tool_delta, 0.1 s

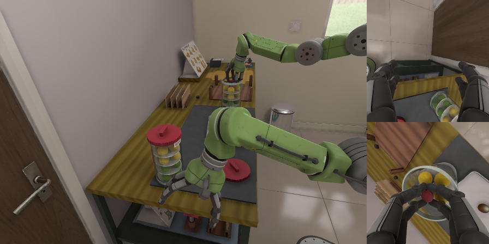R 258 416 1180, -17 92 35, 43 39 -82, 0, tips 19 -8 146, 18 4 143, -18 8 144, -18 -10 144. L -23 459 357, -42 91 -7, -89 -39 23, 125, tips 19 71 147, 18 -71 147, -18 -70 147, -18 70 147. Base. Camera 632, -4 50 87, 100 8 0

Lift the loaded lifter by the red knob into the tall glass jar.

R500502502500500500500t500505498i500488493m500487494r500515492 L501500500500500500499t500499500i500500500m500500500r500500500 B500500500
